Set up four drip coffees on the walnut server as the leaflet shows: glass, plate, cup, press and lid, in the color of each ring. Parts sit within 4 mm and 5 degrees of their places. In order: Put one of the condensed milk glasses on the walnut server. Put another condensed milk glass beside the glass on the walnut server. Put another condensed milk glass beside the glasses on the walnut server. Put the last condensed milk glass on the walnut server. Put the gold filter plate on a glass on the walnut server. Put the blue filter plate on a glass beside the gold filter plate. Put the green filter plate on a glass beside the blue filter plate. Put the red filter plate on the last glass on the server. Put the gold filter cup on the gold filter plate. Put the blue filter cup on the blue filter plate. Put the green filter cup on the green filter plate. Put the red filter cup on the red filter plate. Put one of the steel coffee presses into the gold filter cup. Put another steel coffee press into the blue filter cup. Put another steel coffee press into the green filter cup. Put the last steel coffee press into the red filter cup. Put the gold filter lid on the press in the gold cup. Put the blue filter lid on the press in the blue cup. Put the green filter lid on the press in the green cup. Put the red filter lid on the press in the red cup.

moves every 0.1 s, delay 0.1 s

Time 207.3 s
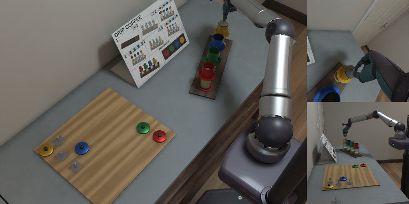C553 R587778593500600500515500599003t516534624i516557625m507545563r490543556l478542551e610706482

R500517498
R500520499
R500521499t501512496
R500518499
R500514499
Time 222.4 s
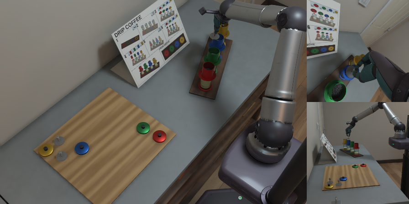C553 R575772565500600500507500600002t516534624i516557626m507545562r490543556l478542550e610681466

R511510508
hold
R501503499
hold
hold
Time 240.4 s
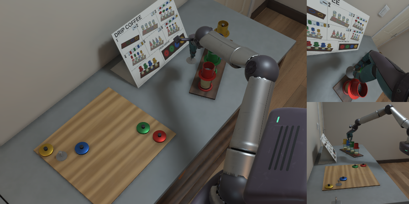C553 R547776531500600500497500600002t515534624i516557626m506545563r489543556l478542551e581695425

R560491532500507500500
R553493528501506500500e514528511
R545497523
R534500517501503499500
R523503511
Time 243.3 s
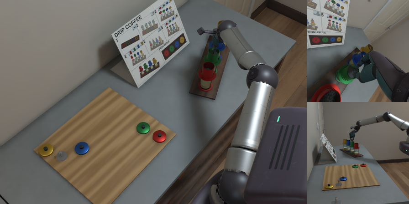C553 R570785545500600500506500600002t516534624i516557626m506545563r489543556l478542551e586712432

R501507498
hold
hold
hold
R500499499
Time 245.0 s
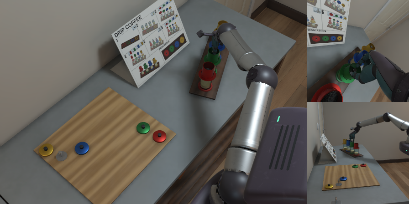C553 R570787545500600500506500600008t515530624i515564626m506544567r490541559l478540554e586712432

R500496499m500500502
R500490499m500500502r500500502
R497482496500499500500m500500502r500499503l500500501
R491474492m500500502l500500502
R479473483500498500500m500500502r500499503e501475489
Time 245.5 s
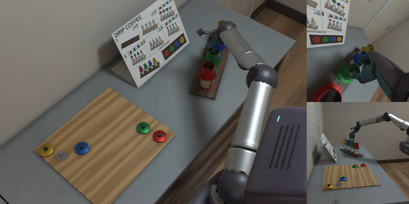C553 R569782544500600500505500600008t515531624i515564626m507544570r490541563l478539558e586709431

R464477473500496500500m500500502
R452486464500494500500m500500502r500500502l501500501
R445495460500493500500m500500502
R442502457500493500500m500500502
R441507456500492500500m500500502e483472488
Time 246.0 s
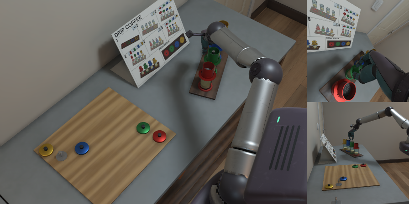C553 R554777533500600500499500600008t515531624i515564626m507543572r490540566l479539560e584698426

R441509456500491500500
R441510456499490500500
R441510456499490500500
R441510457499490501500
R441510457500489501500e474485493
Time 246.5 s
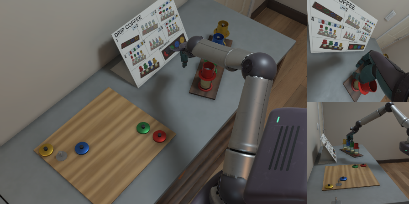C553 R530781516500600500486500599008t515531624i515564626m507543574r490540566l479539560e576687422

R441511457500488500500e473488494
R441511456500488500500e471490495
R441511456500488500500e469491495
R441511456500488500500
R441511457500488500500
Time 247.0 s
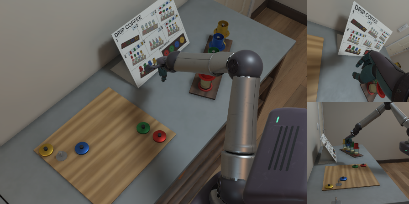C553 R503786497500600500469500595008t515531624i515564626m507543574r490540566l479539560e561681418

R441510457500488500500
R441510457500487500500e468499496
R441511457500487500500
R442511457500487500500
R442511457500487500500
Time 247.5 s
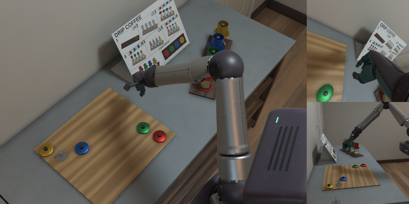C553 R479791480500600500453500588008t515531624i515564626m507543574r490540566l479539560e547680416

R442511457500488500500e467507498
R441511457500488501500
R441511457500488501500
R441511457500488500500
R442511457500488500500
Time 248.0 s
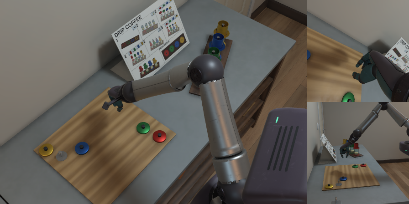C553 R458795465500600500440500580008t515531624i515564626m507543574r490540566l479539560e536682415

R442510458500489500500e467517498
R442510458500489500500e467520498
R442510458500490501500e466522498
R442511457500490501500
R442511457500491501500
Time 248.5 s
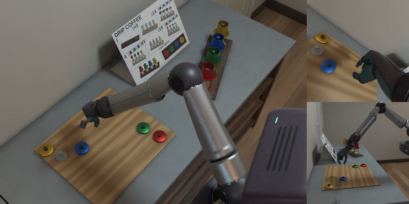C553 R432800446500600500427500569008t515531624i515564626m507543574r490540566l479539560e520691413

R442512458500491500500
R443512459500492500500
R447513462500493500500e465531491
R454513466500495501500e469530491
R463513472500496501500
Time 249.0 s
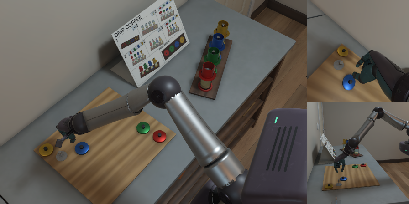C553 R409806430501600500420500560008t515531624i515564626m507543574r490540566l479539560e505702410

R473512479
R483510487
R491508493
R497504497
R500501499500499500500
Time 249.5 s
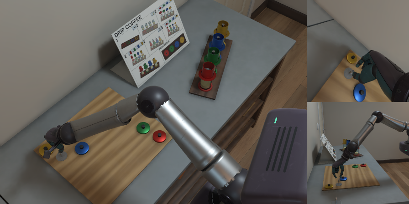C553 R401810424500600500419500559008t515531624i515564626m507543574r490540566l479539560e499708407

hold
hold
hold
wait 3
R503500501
hold
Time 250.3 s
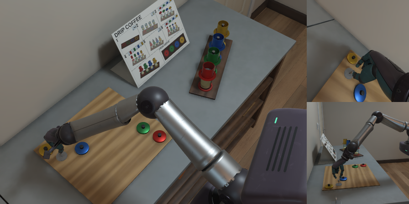C553 R401810424500600500419500558008t515531624i515564626m507543574r490540566l479539560e499708407

hold
hold
hold
R502502500t500497500i500502499
R503505500
R503510500
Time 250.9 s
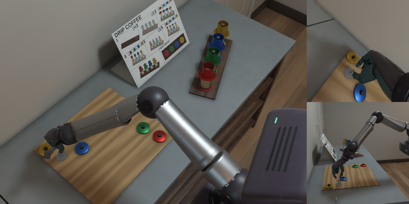C553 R402811425500600500419500558011t515529624i516565625m507544574r490540566l479539560e499708407

R503514500
R502513501
R501510500
R501505500
hold
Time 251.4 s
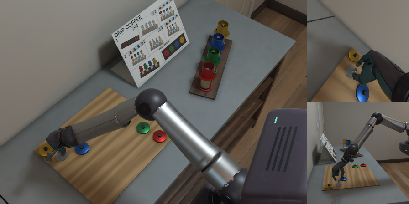C553 R402816425500600500419500558012t515528624i516566625m507544574r490540566l479539560e498711407

hold
hold
R502500500t500505500i500497500
hold
Rt500505500
R501500500t500504500i500497500
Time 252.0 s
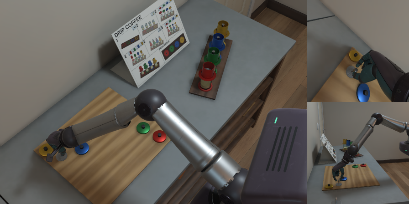C553 R402816425500600500419500558006t515532624i516563625m507544574r490540566l479539560e498711407

Rt500504500
Rt500504500i500497500
Rt499499500i500496500
Rt500502499i500498499
Rt501507498i501494498m500500498r500500498l500500498
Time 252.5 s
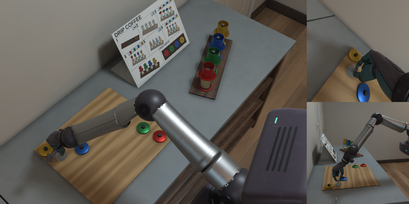C553 R402816425500600500419500558003t515534624i516560625m507544574r490540566l479539560e497711407

Rt501512496i501491497m500500497r500500497
Rm500500497l501500497
Rm500500497r500500497
R502496500i502490497m500500497r500500497l501501497
R502491500m500500497
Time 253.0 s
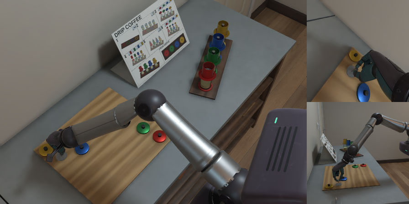C553 R402816425500600500419500558001t515536624i516560625m507544570r490540562l479539556e497711407

R507482503500501501500m500500497r500500497l500500498
R516472508500502501500m500500497l500500498
R529467516500503500500m500500497r500501497l500500498e526470509
R543466525500504500500e534465512
R553470530500506500500m500500497l500501498e539463512
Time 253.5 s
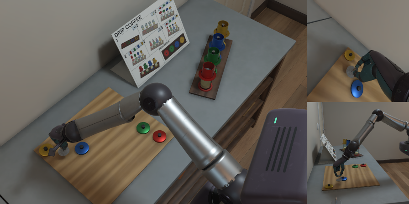C553 R407808428500600500420500560001t515536624i516560625m507544565r490541558l479540553e501704408

R560474534500507500500
R563478535500509500500m500501498r500501499
R564482536500509499500
R565484536499510499500e539473503
R565485537499511499500t502509498r499501499l500501499e539476503
